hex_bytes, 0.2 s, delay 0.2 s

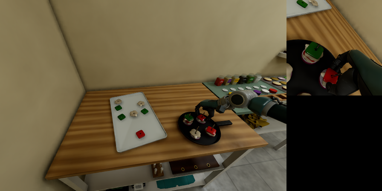R 336 470 416, 0 100 -1, -49 1 87, 34, tips 15 22 124, 23 71 125, 6 71 125, -10 42 58, -21 41 53. Base. Head -14 37. Camera 1372, 0 61 79, 100 0 0

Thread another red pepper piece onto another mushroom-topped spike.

84B81367F8008008009827FF7E480280181680180081B801800800800800800800800800800800800
